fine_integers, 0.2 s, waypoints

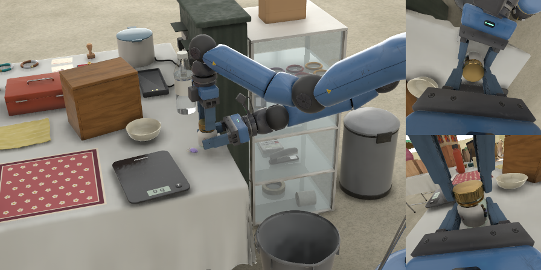R 695 227 51, 69 71 -14, 71 -70 0, 57. L 688 219 104, 0 0 -100, -78 62 0, 46. Camera -120 1439 899, 49 -72 -50, -84 -53 -5
69535,22700,5053,-18955,-7933,-16406,5745,68839,21909,10413,13648,-28267,37,4556

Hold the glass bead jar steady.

69442,22506,4980,-18927,-8008,-16354,4085,68879,21943,10483,19887,-24289,45,3200
